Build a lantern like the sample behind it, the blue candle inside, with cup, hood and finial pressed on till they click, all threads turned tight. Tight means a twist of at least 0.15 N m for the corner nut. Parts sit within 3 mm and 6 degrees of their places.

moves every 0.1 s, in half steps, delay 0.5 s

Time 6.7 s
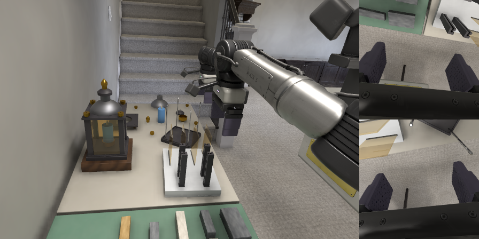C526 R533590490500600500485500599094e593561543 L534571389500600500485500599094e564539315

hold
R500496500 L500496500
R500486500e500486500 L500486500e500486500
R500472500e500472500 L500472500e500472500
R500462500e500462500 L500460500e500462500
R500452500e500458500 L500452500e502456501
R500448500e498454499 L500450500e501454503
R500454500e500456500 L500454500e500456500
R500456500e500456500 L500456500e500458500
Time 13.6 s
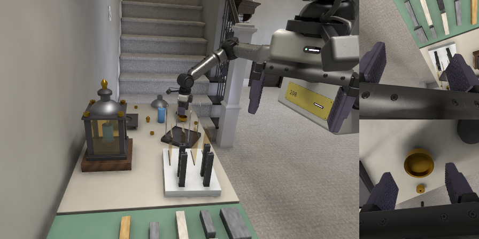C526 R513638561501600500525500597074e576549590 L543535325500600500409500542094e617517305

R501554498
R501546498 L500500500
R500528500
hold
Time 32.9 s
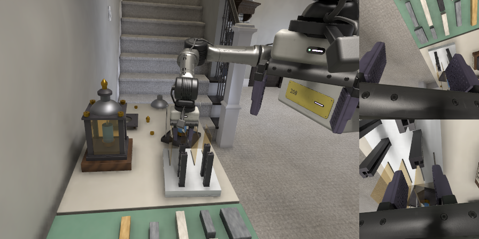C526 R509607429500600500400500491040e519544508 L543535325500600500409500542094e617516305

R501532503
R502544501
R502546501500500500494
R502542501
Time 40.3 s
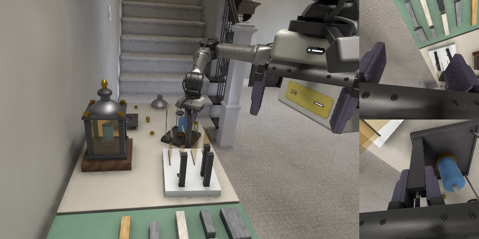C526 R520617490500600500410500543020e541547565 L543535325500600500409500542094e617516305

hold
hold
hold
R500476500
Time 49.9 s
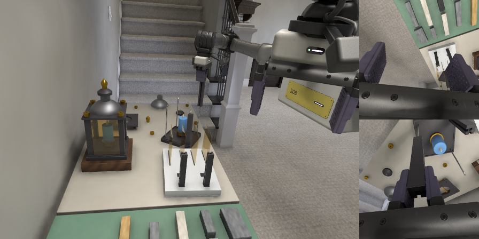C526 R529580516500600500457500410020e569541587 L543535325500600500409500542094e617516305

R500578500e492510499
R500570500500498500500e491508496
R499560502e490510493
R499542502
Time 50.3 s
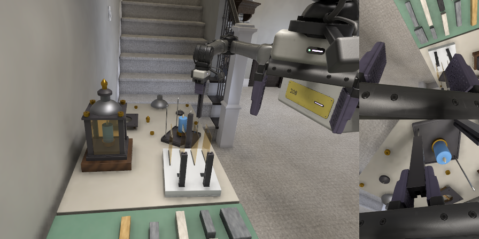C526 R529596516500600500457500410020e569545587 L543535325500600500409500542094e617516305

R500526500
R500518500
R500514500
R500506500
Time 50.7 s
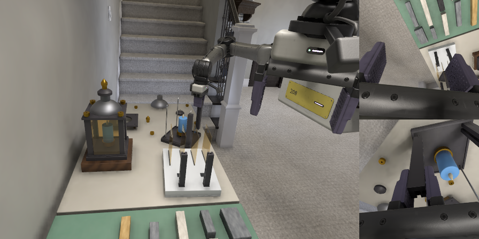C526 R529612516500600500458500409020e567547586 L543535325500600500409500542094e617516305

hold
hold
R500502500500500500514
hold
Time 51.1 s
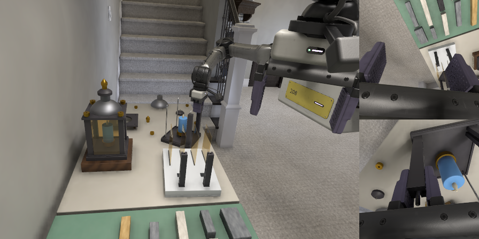C526 R530617516500600500458500409020e566548585 L543535325500600500409500542094e617516305

hold
hold
hold
hold
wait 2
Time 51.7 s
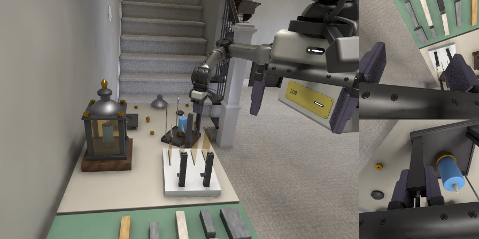C526 R530617516500600500458500409029e566548585 L543535325500600500409500542094e617516305

R500472500
R500442500500500500506
R497416492
R495406478500498500500
R488420442500492500500
R482446407500486500500e411480443 Le500500500
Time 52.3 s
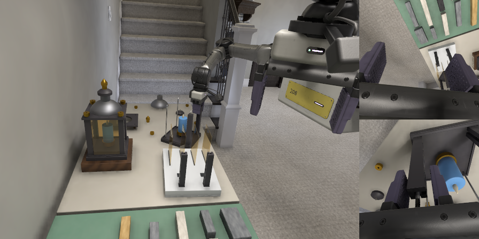C526 R530615516500600500458500409034e567548586 L543535325500600500409500542094e617516305

R475480384500482500500e390486418
R474506377500480500500e391496406
R476518376498480499500e399504396
R476520378500482500500e410506392
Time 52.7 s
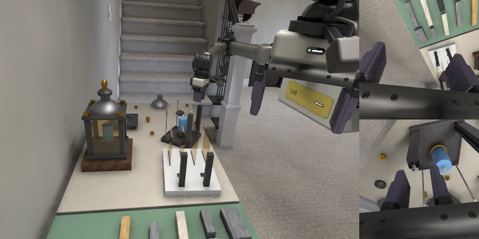C526 R528597510499600500460500408040e563544584 L543535325500600500409500542094e617516305

R474518377500482500500e420506386
R476518376498482499500e432506382
R476518376498482499500
R476520378500480500500
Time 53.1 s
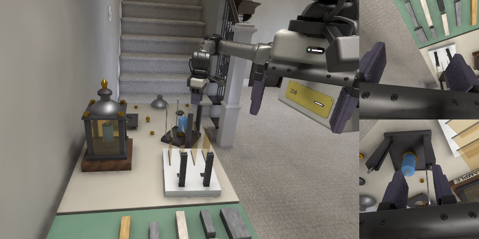C526 R523596485500600500473500404040e540543564 L543535325500600500409500542094e617516305

R476520378499480502500
R474518377499482502500
R474518381498482499500
R476518386498482499500e491512387
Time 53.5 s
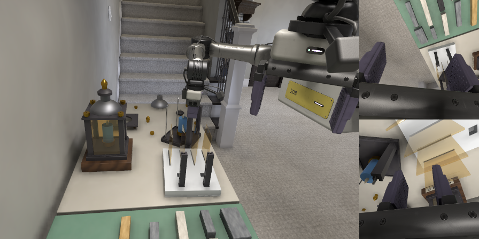C526 R518600458500600500486500401040e525544538 L543535325500600500409500542094e617516305

R480514406499486502500e497506403
R483510429499490502500e502506426
R488508453499492502500e503504453
R491504470
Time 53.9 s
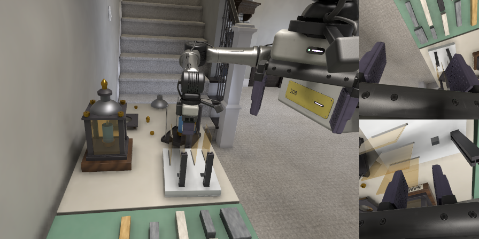C526 R513604431501600500501500400040e519548512 L543535325500600500409500542094e617516305

R495504487500498500500
R499500497
hold
hold
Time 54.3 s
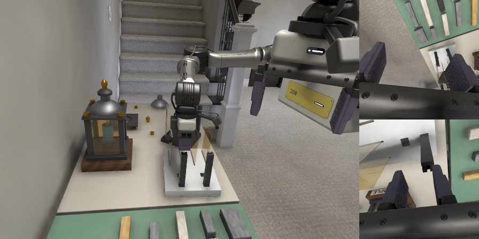C526 R509606415500600500509500400040e519549495 L543535325500600500409500542094e617516305

R500516500500500500497
R499534502500502500494
R499544502
R499544502
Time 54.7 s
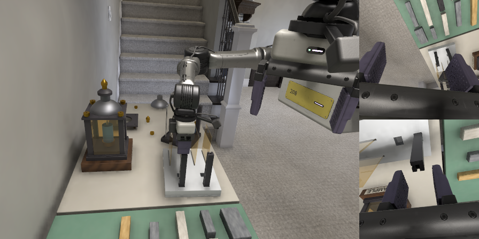C526 R509607413500600500510500401040e519549493 L543535325500600500409500542094e617516305

R499542502
R499534502
R500520500500502500500
R500506500499502502497
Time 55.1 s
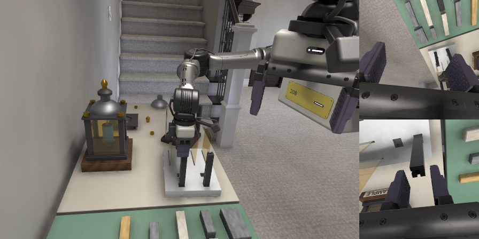C526 R509613413500600500509500400034e519553493 L543535325500600500409500542094e617516305

hold
hold
R500500500501500498477
hold
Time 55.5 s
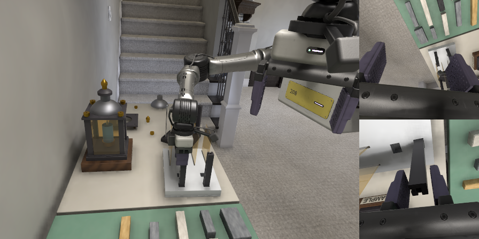C526 R509620413500600501509500400034e520557492 L543535325500600500409500542094e617516305

hold
hold
hold
hold
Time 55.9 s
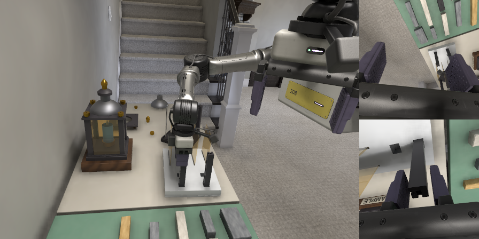C526 R509620413500600500509500400025e520557493 L543535325500600500409500542094e617516305

hold
R500476500
R500450500
R498428499
R497416501e496450509
R497396507500504500500e495436515
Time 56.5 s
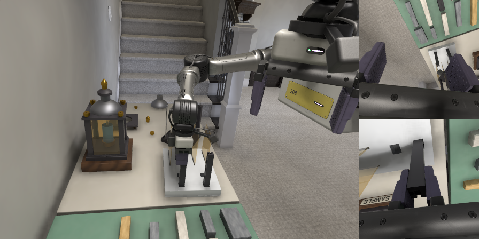C526 R509620413500600500509500400020e520557492 L543535325500600500409500542094e617516305

R496386518500512500500e497436523
R495390541500528500500e498440543
R490402566500546500500e500442564
R488426591500562500500
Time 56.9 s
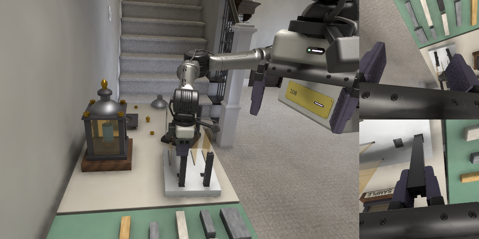C526 R509606413500600500509500400020e519550494 L543535325500600500409500542094e617516305

R485446607500572500500
R484464615501580498500
R484472620501584498500e523484611
R483476622500584500500e530484610
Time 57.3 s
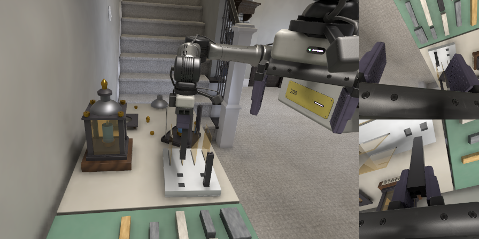C526 R507583422500600500488500401020e519536503 L543535324500600500409500542094e617516305

R483476622500584500500e536488606
R483478622501584498500e542490602
R483476622501582498500
R482476619500582500500
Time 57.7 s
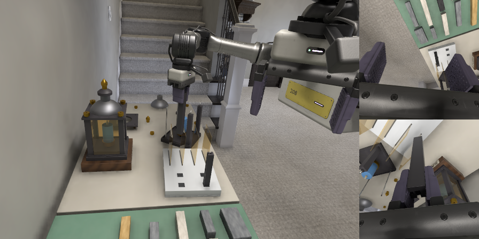C526 R504573446500600500436500423020e522532526 L543535325500600500409500542094e617516305

R482476619500582500500
R484478615500580500500
R486484605500574500500
R492508568500548500500e534506541
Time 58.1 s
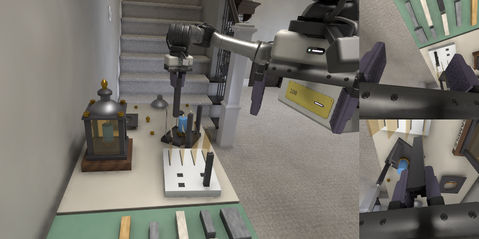C526 R501568472500600500403500475020e531529548 L543535325500600500409500542094e617516305

R495532531500522500500e517508521
R498528505
R500512500
hold
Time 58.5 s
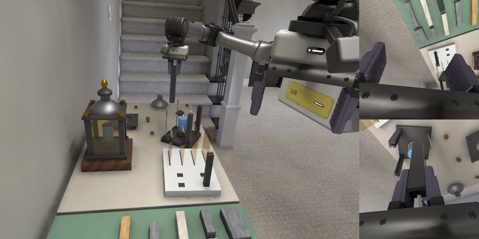C526 R497564497500600499406500534020e542531564 L543535325500600500409500542094e617516305

hold
R484506506
R473514512
R478518510
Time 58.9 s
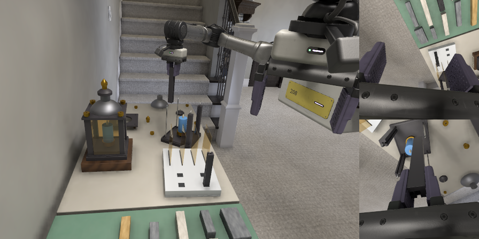C526 R497568501500600499410500543020e544532567 L543535324500600500409500542094e617516305

R492518503
R500516500
R501514498
R500512500
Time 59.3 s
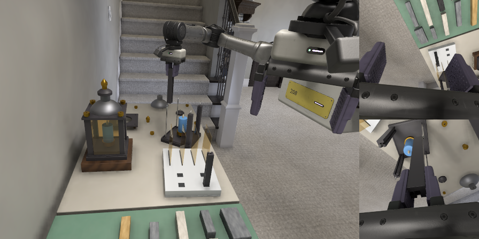C526 R494570502500600499409500543020e544533567 L543535325500600500409500542094e617516305

R500512500
hold
R500502500
hold
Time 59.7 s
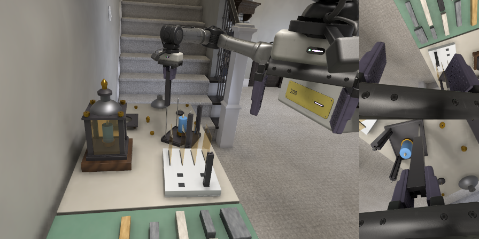C526 R493574502500600499409500542020e543534567 L543535325500600500409500542094e617516305

hold
R500518500
R500540500
R500560500
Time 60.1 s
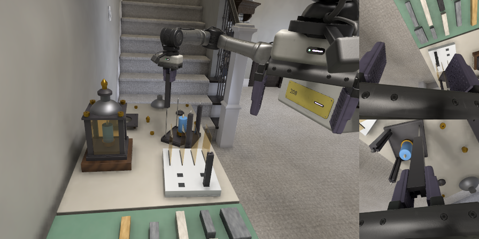C526 R493576502500600499409500542020e543535567 L543535325500600500409500542094e617516305

R500572500
R500578500e498520499
R500578500
R500578500
R500578500501500498500
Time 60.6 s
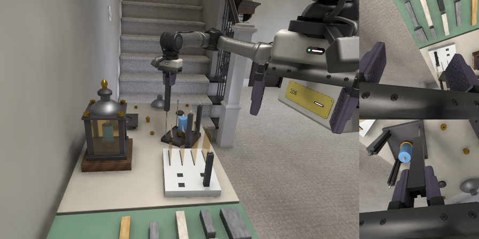C526 R493583502500600499409500542020e543538567 L543535325500600500409500542094e617516305

R498572499
R498560499
R500542500
R500526500
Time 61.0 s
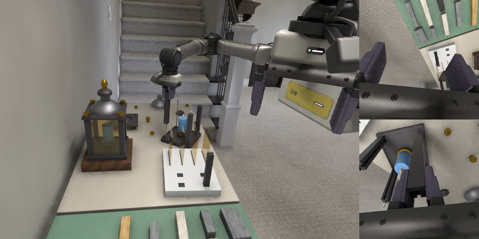C526 R493601502500600499409500542020e543543566 L543535325500600500409500542094e617516305

R500518500
R500514500
R500508500
hold
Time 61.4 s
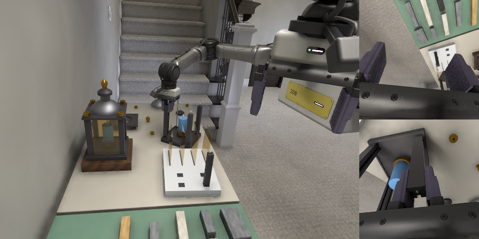C526 R493614502500600500409501542020e541548565 L543535325500600500409500542094e617516305

hold
R500500500
hold
hold
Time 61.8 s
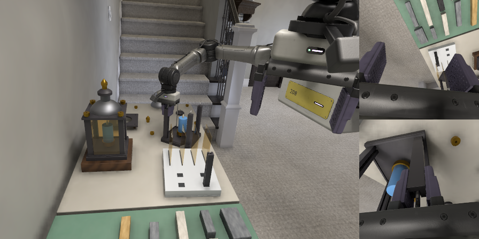C526 R492617502501600500409501542020e541549564 L543535325500600500409500542094e617516305

hold
hold
hold
hold
hold
R500500500500500500514
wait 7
R500476500
R501448498500500500506
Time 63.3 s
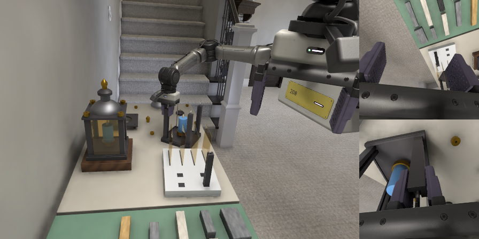C526 R493617502501600500409501542031e541549565 L543535325500600500409500542094e617516305

R502420495500502500500
R508410482500506500500
R525428450500516500500
R542456416500528500500e471480463
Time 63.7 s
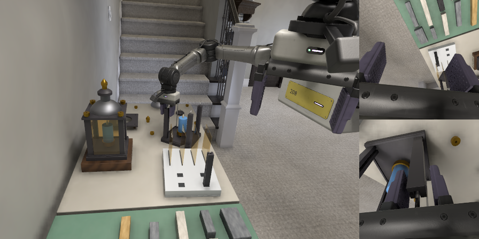C526 R493615502501600500409501542034e541549565 L543535325500600500409500542094e617516305

R551486396500534500500e461486450
R553504390500536500500
R553512390501538498500
R553512390500538500500
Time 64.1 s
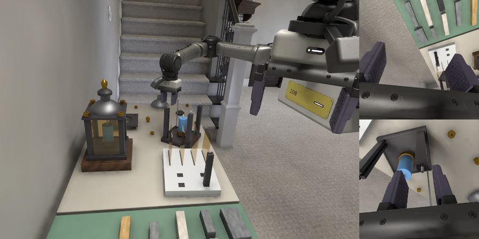C526 R495598497500600500412500548040e541544565 L543535325500600500409500542094e617516305

R553512390500538500500e456504413
R555514391498538499500e459504405
R555512391498538499500e463506405
R555512391500538500500e469508397
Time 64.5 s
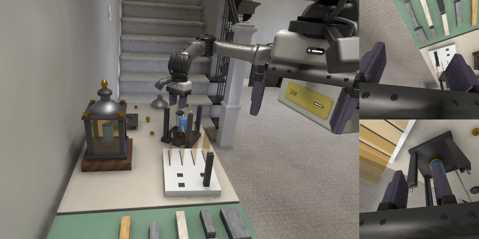C526 R506597474500600500428500569040e532542551 L543535325500600500409500542094e617517305

R553512390500538500500
R552512392498538499500
R552512394498536499500
R548512401500534500500
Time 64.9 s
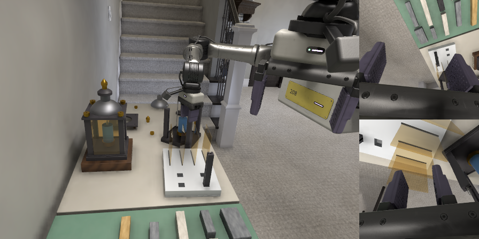C526 R518600451500600500450500587040e523544532 L543535325500600500409500542094e617516305

R538520425500526500500e502514418
R525526454500516500500e503512449
R511518481498508499500
hold
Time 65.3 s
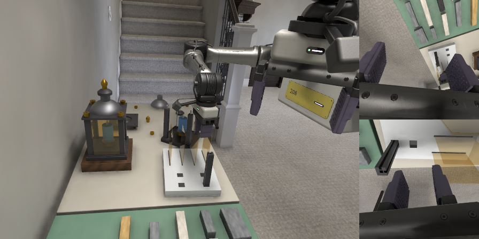C526 R529602427500600500476500597040e519547508 L543535325500600500409500542094e617516305

hold
hold
R500516500500500500497
R498534499500500500495
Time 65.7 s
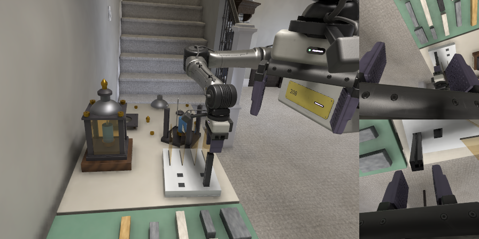C526 R536607416501600500490500599040e519550495 L543535325500600500409500542094e617517305

R500544500
R500546500499500502494
R500542500
R500534500
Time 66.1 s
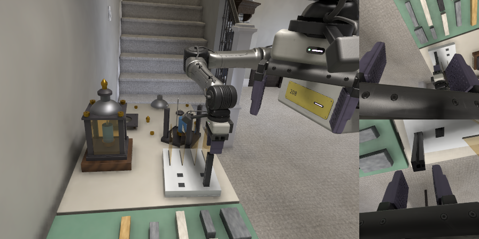C526 R535608416501600500490500599040e519550495 L543535325500600500409500542094e617517305

R500518500
hold
R498500499
R498500499500502500479
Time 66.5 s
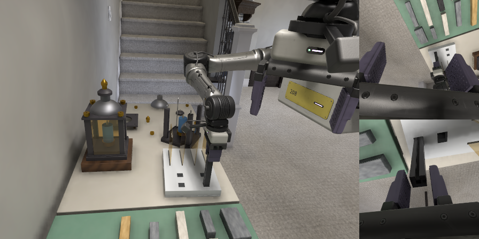C526 R535617416500600500490500599032e520556495 L543535325500600500409500542094e617517305

hold
hold
hold
hold
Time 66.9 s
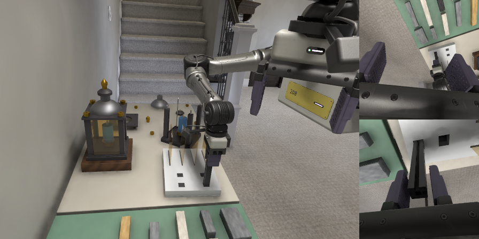C526 R535620416500600500490500599032e520558494 L543535325500600500409500542094e617517305

hold
hold
hold
R500474500
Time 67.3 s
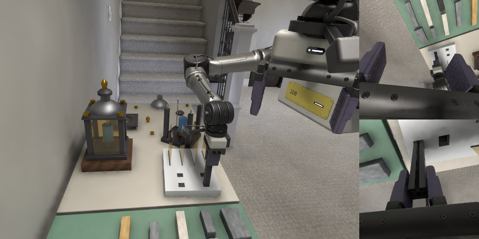C526 R535620415500600500491500600020e520558494 L543535325500600500409500542094e617517305

R500446500
R498424499e495448502
R499410502500498500500
R498390510500494500500
R494382524501486498500
R487390549502468501500
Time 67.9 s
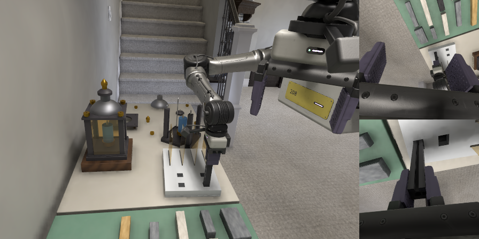C526 R535616415500600500491500600020e519555495 L543535325500600500409500542094e617517305

R479406576502452501500
R473432600500438500500
R469456615500428500500
R468472621500422500500e524494624
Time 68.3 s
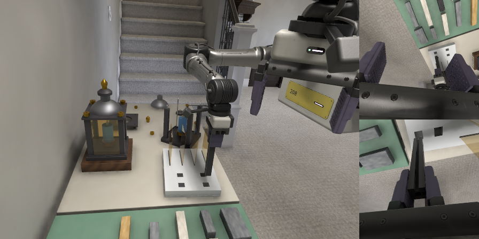C526 R535595417500600499487501599020e519541498 L543535324500600500409500542094e617516305

R467478623503420499500e532498626
R467478623502420501500e540502621
R467480623500420500500e548506613
R466480625500420500500e557508613
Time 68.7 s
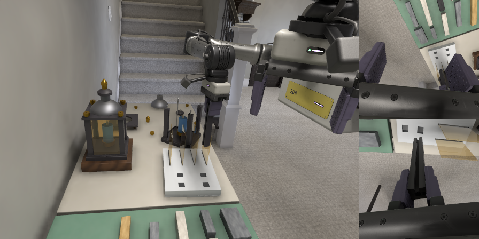C526 R530577434500600499451501587020e520535519 L543535325500600500409500542094e617516305

R468480626502422501500e562506602
R466480625502422501500
R467478623500420500500
R467480623500420500500
